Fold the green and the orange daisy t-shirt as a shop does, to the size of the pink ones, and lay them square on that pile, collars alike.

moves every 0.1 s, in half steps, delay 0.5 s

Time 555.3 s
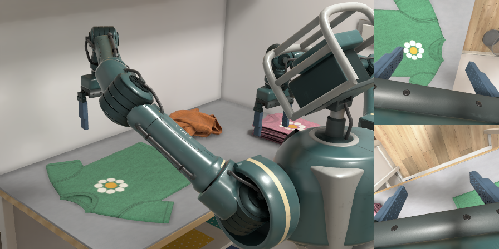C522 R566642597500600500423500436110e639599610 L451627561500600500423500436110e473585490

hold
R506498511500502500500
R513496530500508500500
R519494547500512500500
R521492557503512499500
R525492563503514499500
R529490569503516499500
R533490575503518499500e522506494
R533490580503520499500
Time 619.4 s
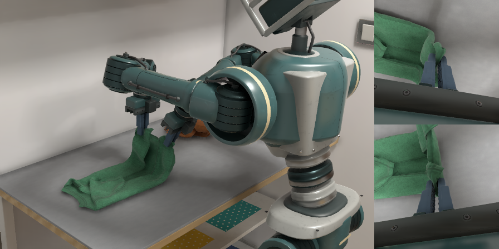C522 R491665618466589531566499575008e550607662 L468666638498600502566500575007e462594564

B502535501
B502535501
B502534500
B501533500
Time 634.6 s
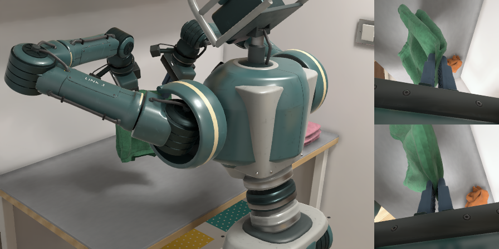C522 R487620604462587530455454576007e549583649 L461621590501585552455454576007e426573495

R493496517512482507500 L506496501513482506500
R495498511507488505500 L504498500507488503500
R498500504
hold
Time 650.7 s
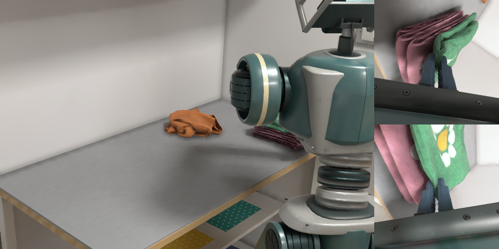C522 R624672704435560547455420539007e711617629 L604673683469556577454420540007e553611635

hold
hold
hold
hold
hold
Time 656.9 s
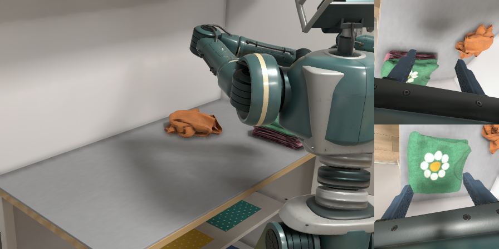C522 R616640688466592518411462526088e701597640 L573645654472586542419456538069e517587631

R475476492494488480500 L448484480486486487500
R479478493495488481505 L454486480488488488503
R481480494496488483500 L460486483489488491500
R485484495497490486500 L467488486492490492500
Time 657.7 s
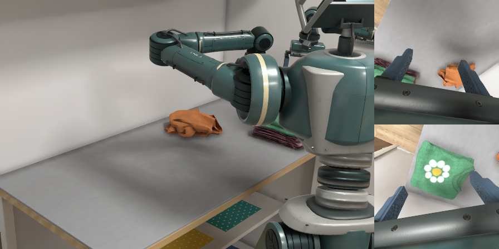C522 R605628685498600504400497507110e675584651 L548637644485598515405482524080e487588612

hold
hold
hold
L499502502
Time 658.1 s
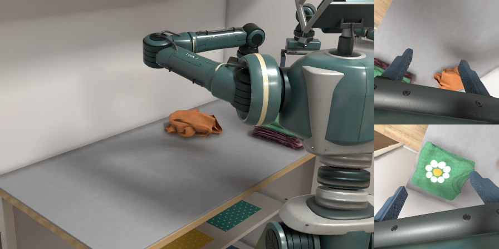C522 R603626684503600502400502504110e669582652 L545636643487598512403485521080e483589608

hold
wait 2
L498512521505508509495
L495522541510516517491
L495528552513518521500e522496525
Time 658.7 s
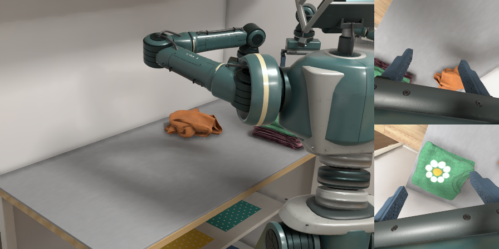C522 R603626684503600503400502504110e669582652 L545636643487598512403485521080e483589608

L493528551513518521496
L494526550513518521500
L496526550513518521495
L496526550513518521500
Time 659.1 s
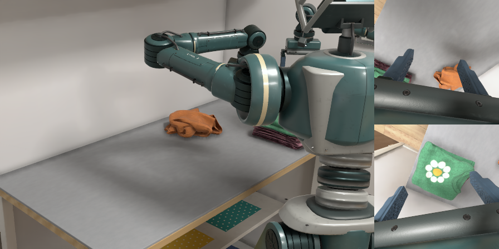C522 R603626684503600503400502504110e669582652 L544638646483598515405480524073e484589609

L496526550513520521496
L496526550513520521500
L496524550513518521495
L496524550513518521500
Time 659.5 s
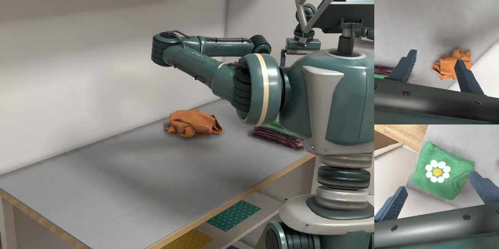C522 R603626684503600503400502504110e669582652 L543644657471592526413463534063e489589614

L497524551513518521496
L497524551511518520500
L497524551511518520496e523504517
L498524549513518521500
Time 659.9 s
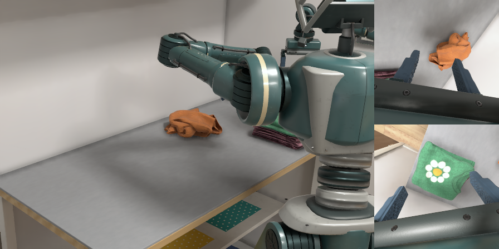C522 R603626684503600503400502504110e669582652 L542649668462584539426447541054e493591619

L497524547513518521500
L497526538510512517500
L495530531510502513495
L496534529512498514500
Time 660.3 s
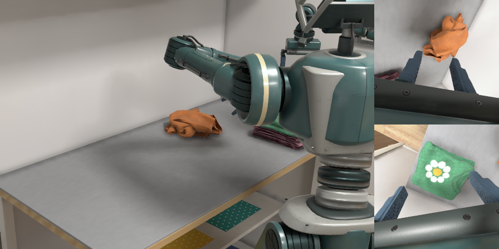C522 R603626684503600503400502504110e669582652 L541654678456575550439434545049e498594623

L495540531513498516500
L495542533512498518500
L494542534513498516496
L495536531512500514500
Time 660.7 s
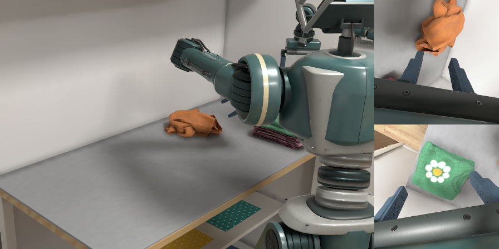C522 R603626684503600503400502504110e669582652 L541660688452562562456422544041e504596626

L499528523508500512500e531524509
L499516513e523510508
L500504504501500503500
hold
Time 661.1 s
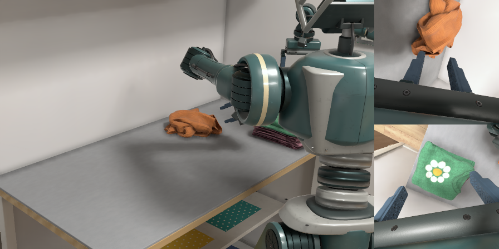C522 R603626684503600503400502504110e669582652 L539669695443550566466413536037e511603630

hold
L494504504502492501504
L487508510504484502509
L484512513503478503500
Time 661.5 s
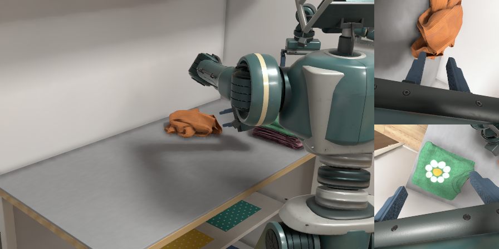C522 R603626684503600503400502504110e669582652 L539674700440542568472409532036e518608632

L481514514503476503505
L481512514503476503500
L484510511503480503500
hold
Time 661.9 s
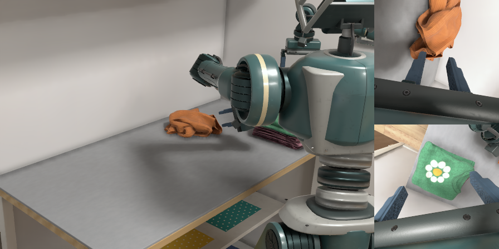C522 R603626684503600503400502504110e669582652 L538675700437541566471409530041e519609633

hold
L500500500500500500500
hold
hold
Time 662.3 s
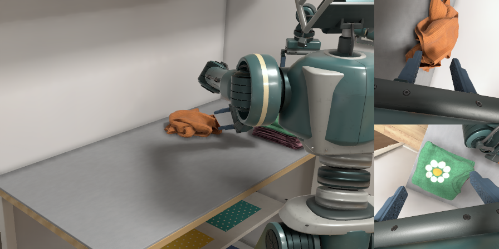C522 R603626684503600503400502504110e669582652 L534677703426538555469408523050e525615634

L495504496500500500497
L491510492500500500496
L487514490
L487514490
hold
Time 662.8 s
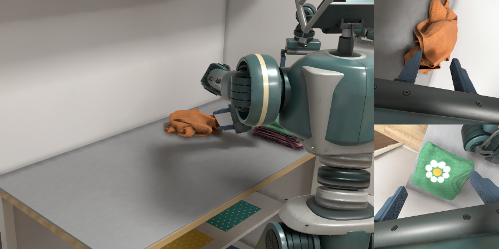C522 R603626684503600503400502504110e669582652 L533678704424537553469407521050e527616634

L497502497
hold
hold
L505504509500500500504
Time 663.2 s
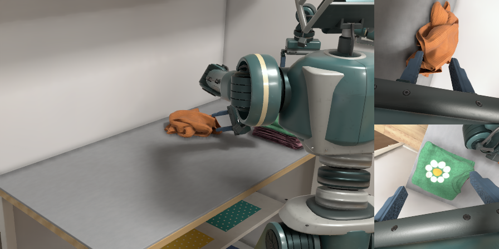C522 R603626684503600503400502504110e669582652 L532679702424537553469407521046e526617633

L508508517
L500508515
L487502514
L480502515
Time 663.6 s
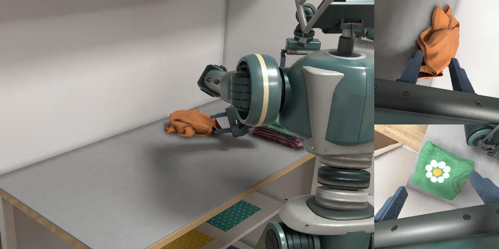C522 R603626684503600503400502504110e669582652 L531680701424537553469407521046e525617633

L478502516
L476502516
L475500518
L478500516
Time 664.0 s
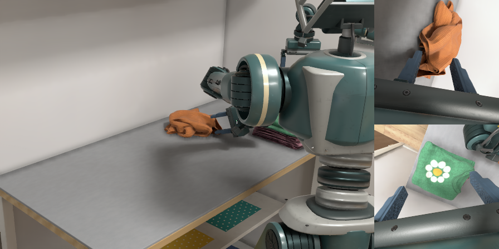C522 R603626684503600503400502504110e669582652 L531682704424537553469407521050e527619633

L484500513e502496501
L491500507
hold
hold
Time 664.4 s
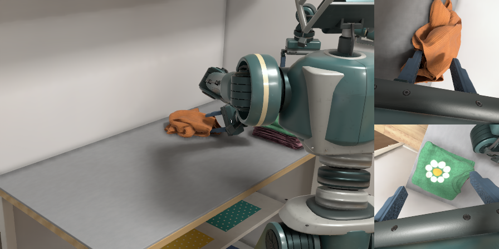C522 R603626684503600503400502504110e669582652 L526682708424537553469407521050e526619633

hold
L502494501500500500496
L503488503500500500488
L505486509
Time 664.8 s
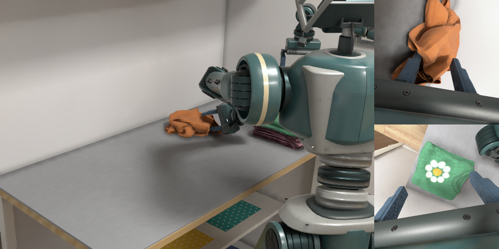C522 R603626684503600503400502504110e669582652 L523682710424537553470407521050e526619633

L506486511500500500488
L507490514
L507494514501500498490
L507500509500500500490
L506502502500500500490
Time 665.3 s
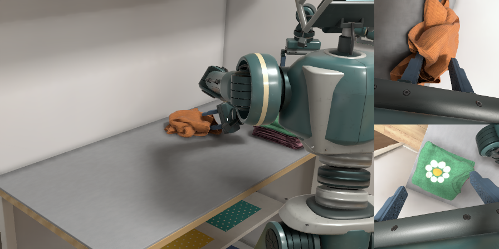C522 R603626684503600503400502504110e669582652 L523681710424537553469407522040e526618633

L503504497500500500491
L503504497500500500495
hold
hold
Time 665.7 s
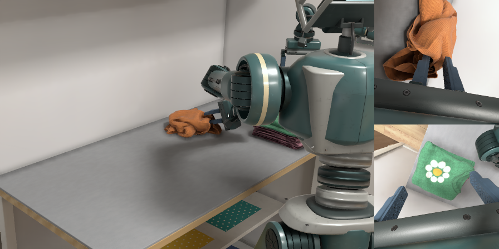C522 R603626684503600503400502504110e669582652 L524679713424538553469407521020e528618633

hold
L500486489499500497500
L502472481496502494490
L500460474493502491500
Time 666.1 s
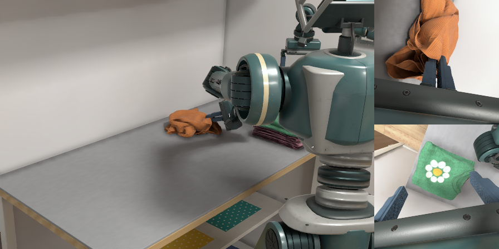C522 R603626684503600503400502504110e669582652 L525679713424538553469407521004e529618633

L501454468491502490500
L500450465491504490500e448446490
L500448465491504490500e451448487
L500450465490502489500e456452485
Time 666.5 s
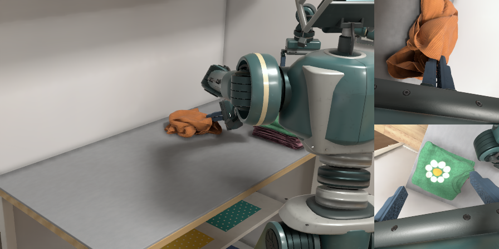C522 R603626684503600503400502504110e669582652 L526677711424539553468408522003e528617634

L501452468492502488500
L501458472493502491500
L501466477494502493500
L501482487495500496500
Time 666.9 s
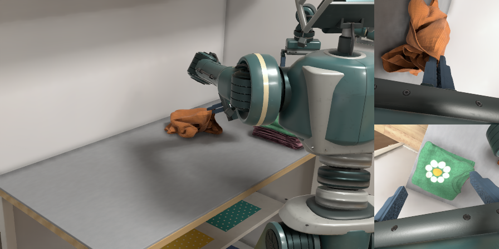C522 R603626684503600503400502504110e669582652 L526667705429548553462412528003e517607632

hold
hold
hold
hold
